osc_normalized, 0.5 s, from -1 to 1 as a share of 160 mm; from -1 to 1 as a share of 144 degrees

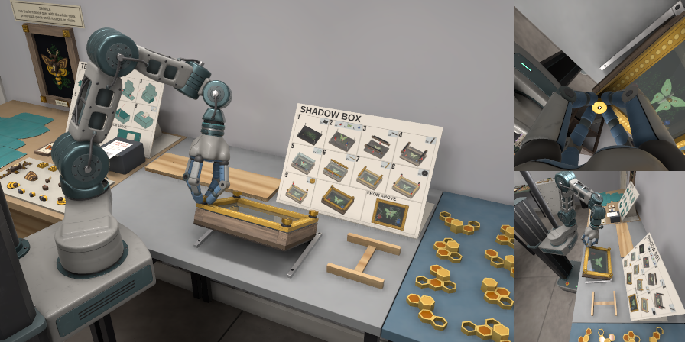R 367 -32 146, -42 -15 -90, 28 -96 3, 18, tips 0 -17 156, 18 0 157, 0 19 156, -19 0 157. Base. Camera -345 -940 846, 62 62 -48, 69 -72 -4

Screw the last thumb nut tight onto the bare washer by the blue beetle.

[-0.113, -0.031, -0.122, 0.014, -0.051, -0.002, 0.97, 0.000, 0.000, 0.000, -0.001, 0.006, -0.001, 0.000, -0.007, -0.007, 0.003, 0.006, -0.001, 0.000, 0.000, 0.000]
